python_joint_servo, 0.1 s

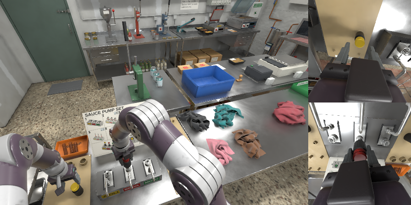R joints -29 29 28 89 0 34 -166, 418 9 1003, -1 0 -100, -27 96 0, 41. L joints 16 19 52 86 0 24 -15, 404 286 951, 1 0 -100, 2 -100 0, 58. Torso joints 814. Base. Camera 24 -22 1700, 73 -21 -65, -28 -96 0
right.servo_j([-0.506, 0.508, 0.494, 1.550, 0.001, 0.598, -2.905])
right.gripper.move(0.041)
left.servo_j([0.275, 0.325, 0.902, 1.495, 0.003, 0.412, -0.260])
left.gripper.move(0.058)
torso.move(0.814)
base.move(0.000, 0.000, 0.000)

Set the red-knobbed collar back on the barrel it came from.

right.servo_j([-0.506, 0.514, 0.497, 1.547, 0.001, 0.592, -2.905])
right.gripper.move(0.035)
